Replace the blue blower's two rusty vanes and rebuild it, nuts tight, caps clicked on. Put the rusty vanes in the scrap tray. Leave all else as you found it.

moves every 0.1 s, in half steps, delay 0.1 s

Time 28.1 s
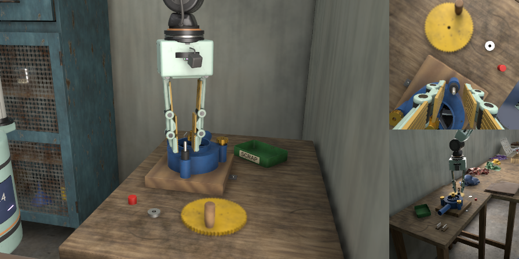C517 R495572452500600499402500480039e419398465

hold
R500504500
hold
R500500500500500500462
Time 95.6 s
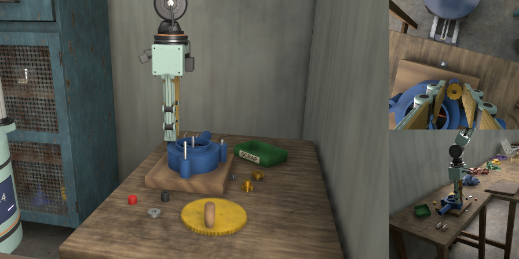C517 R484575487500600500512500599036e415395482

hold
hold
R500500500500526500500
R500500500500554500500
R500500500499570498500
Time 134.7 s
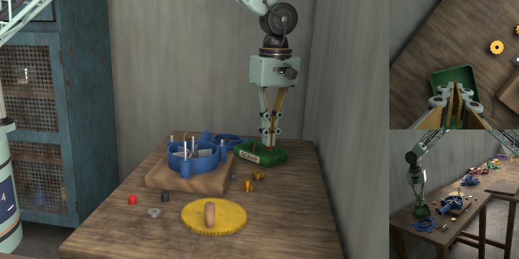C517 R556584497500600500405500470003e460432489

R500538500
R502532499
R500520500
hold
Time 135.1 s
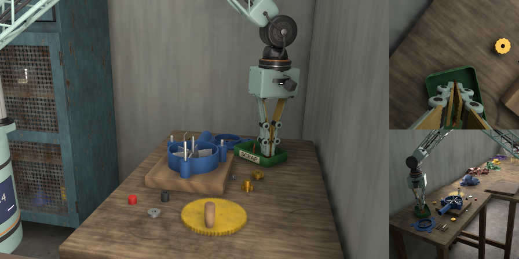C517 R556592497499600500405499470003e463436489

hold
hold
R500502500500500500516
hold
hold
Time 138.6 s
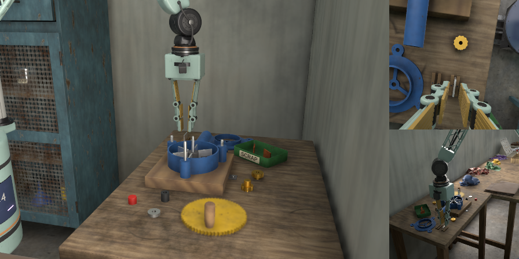C517 R493587541500600500403500522022e427408514

R498528501
R498514501
R500504500
hold
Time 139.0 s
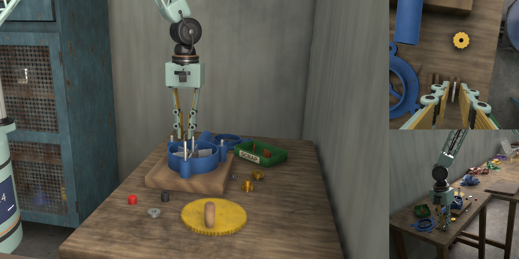C517 R493593541500600500403500522022e431411516

R500500500500500500478
hold
hold
hold
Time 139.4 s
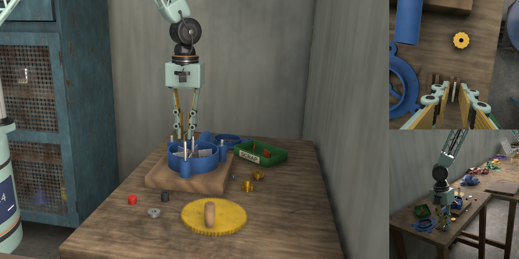C517 R492593541500600500403500522017e431411516

hold
hold
hold
hold
R501478497500498500500
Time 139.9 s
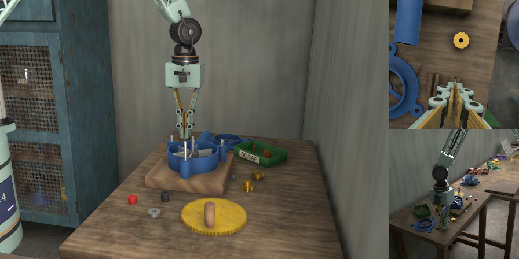C517 R492593541500600500403500522003e431411516

R502452493500494500500
R505428475500484500500
R509418457500476500500
R512416439501472502500
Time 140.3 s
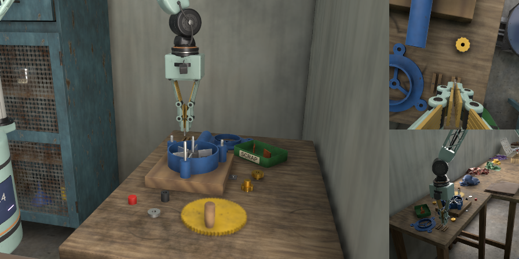C517 R493584539501600500401501516003e425406513

R513422431499470503500
R514432422496470501500
R515436417496470501500
R516440415498472501500
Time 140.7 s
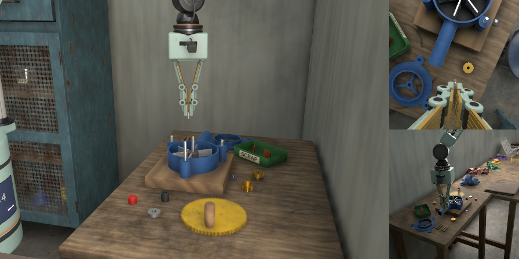C517 R496567525500600501400500494003e416398501

R517444410496472501500
R516450408496470501500
R518458406496470501500
R520466401496470499500
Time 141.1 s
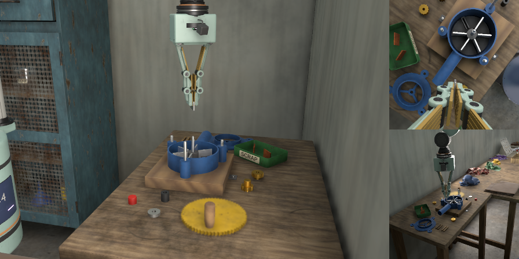C517 R499554506500600502404501473003e411393490

R519476397496470499500
R519494397496472499500
R518516400496472501500
R517546410496470501500
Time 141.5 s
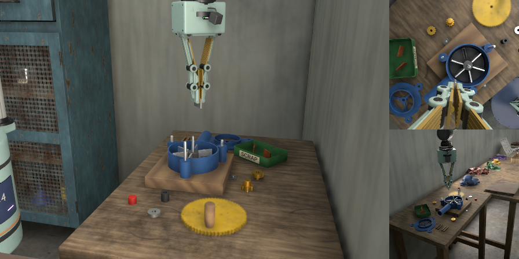C517 R503549484500600502412501452003e410393480

R514570426496470499500
R509588449495472497500
R505592469497474497500
R503578484497478497500
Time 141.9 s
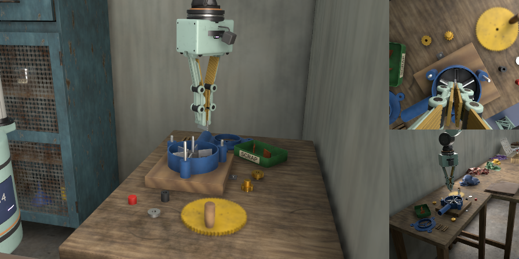C517 R506562468499600501425500434003e420398473

R500556494497484499500
R500528500
hold
hold
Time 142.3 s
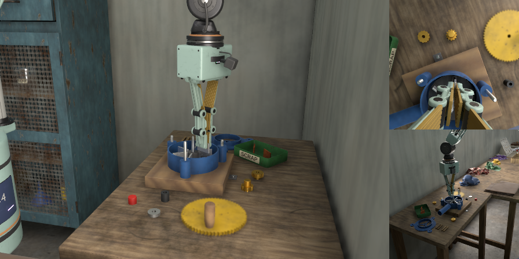C517 R507575466500600500433500426003e427403471

hold
R498510501
R498520501
R500526500
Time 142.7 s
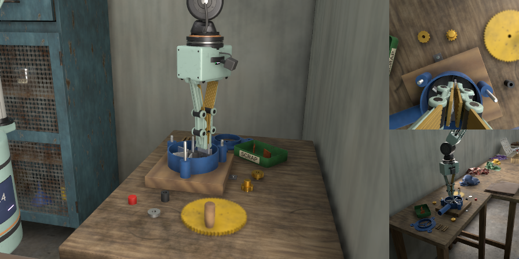C517 R506575466500600500433500426003e428403472

R500526500
R498520501
R498514501
R500506500
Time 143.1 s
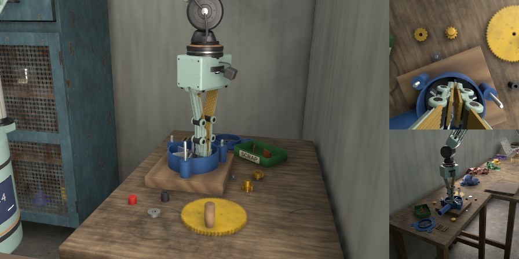C517 R506580466500600500433500426003e431405471

hold
R501504502
hold
R501504504
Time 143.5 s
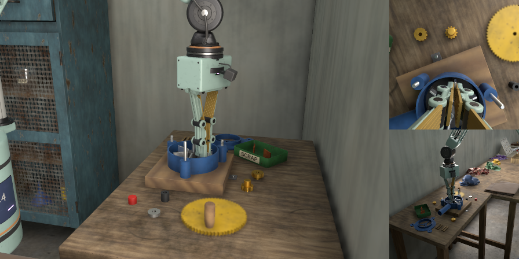C517 R506581466500600500433500426003e431406471

hold
R501502502
R501500502
R499502503
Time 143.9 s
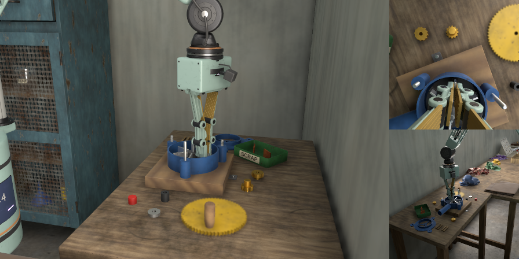C517 R507581467500600500433500426003e432406472

hold
R500504500
R499506498
hold
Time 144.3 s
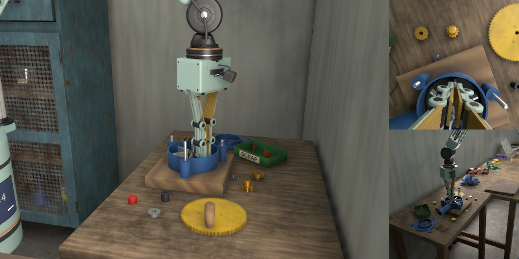C517 R506582467500600500433500426003e432406472

hold
hold
R500504500
R500508500
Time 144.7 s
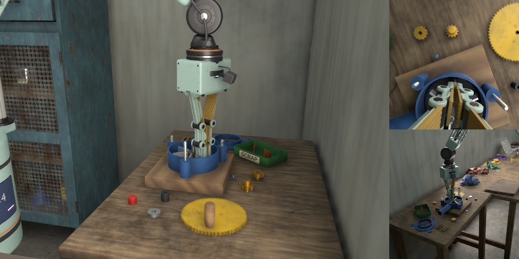C517 R506583467500600500433500426003e432406472

hold
hold
R500504500500500500512
hold
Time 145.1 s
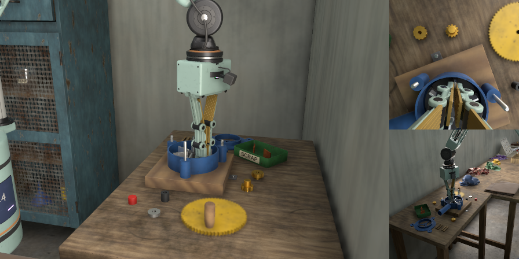C517 R506583467500600500433500426003e433407471

hold
hold
hold
hold
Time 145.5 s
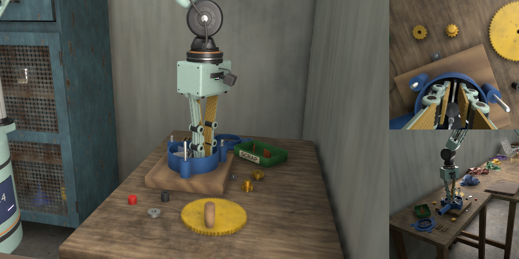C517 R506584467500600500433500426018e433407471

hold
hold
hold
hold
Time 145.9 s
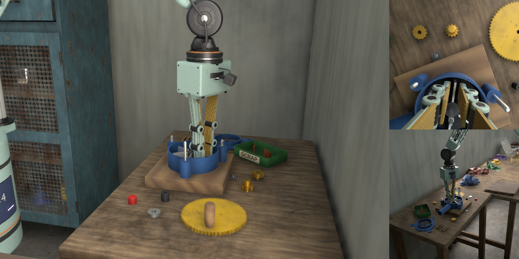C517 R506584467500600500433500426018e433407471

hold
R500476500
R502448499500502500540
R502420506500510500540
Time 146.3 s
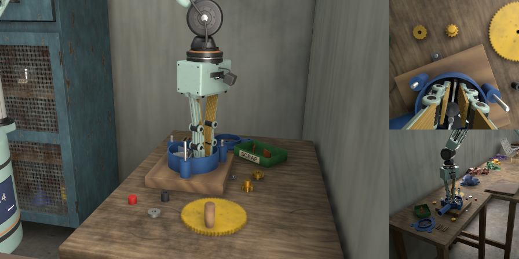C517 R506582467500600500433500426018e432406472

R505412515500522500540
R512410536500530500540
R520420561501534502540
R528448586501534502540
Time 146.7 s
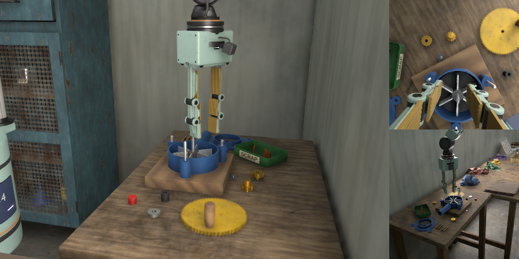C517 R508564470501600500423501436060e421399474

R532474599501534502538
R535502606501536502500
R535518606500536500500
R532532605502534499500
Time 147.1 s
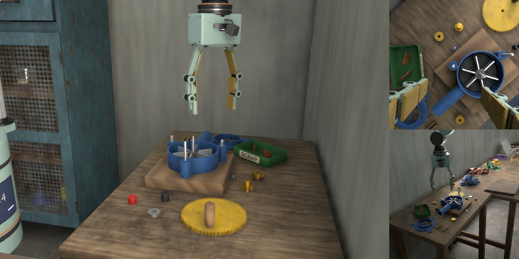C517 R514556490500600499409500458112e421399484

R532542603504534499500
R532550599504534499500
R532556597504534499500
R530564593503534497500
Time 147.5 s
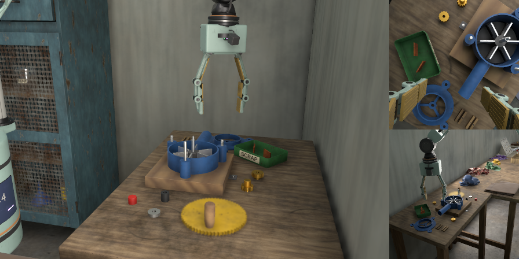C517 R521564512499600499401499483112e431407496

R529572587503534497500
R526578580503534497500
R522580568503532497500
R513570546503524497500
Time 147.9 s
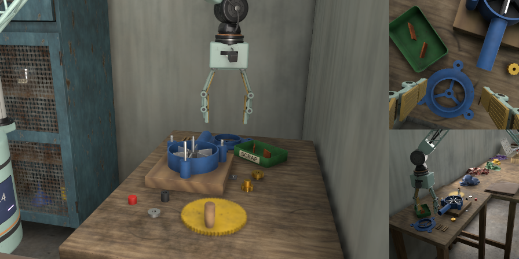C517 R527578531499600499400499509112e442417507

R507554523503518497500
R503530510
hold
hold
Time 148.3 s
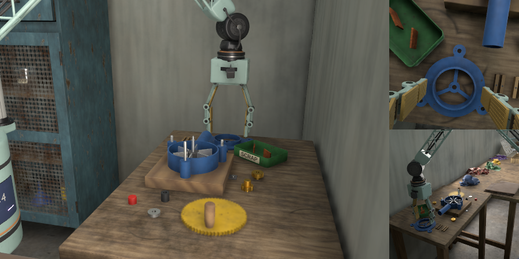C517 R529590537499600499403500523112e448424512

R500502500
hold
hold
R498512501
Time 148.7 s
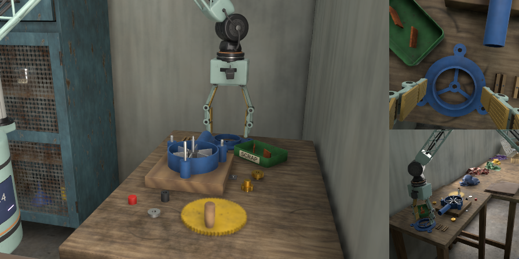C517 R529590537500600500403500523112e448424512

R498524501
R500526500
R500518500
hold
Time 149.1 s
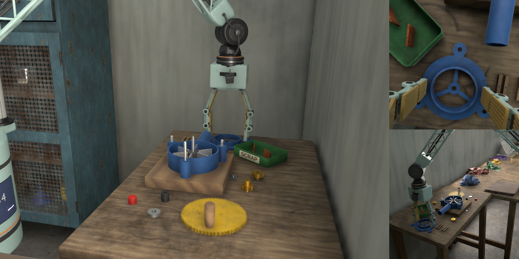C517 R529594537500600500403500523112e449426513

R500504500
hold
R500500500500500500460
R500498500500500500460
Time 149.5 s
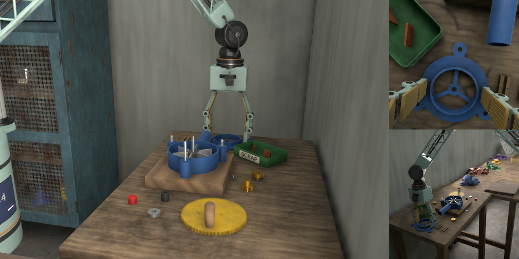C517 R529595537500600500403500523112e450427513

R500500500500500500460
R500500500500500500460
R500500500500500500490
R500500500500500500490
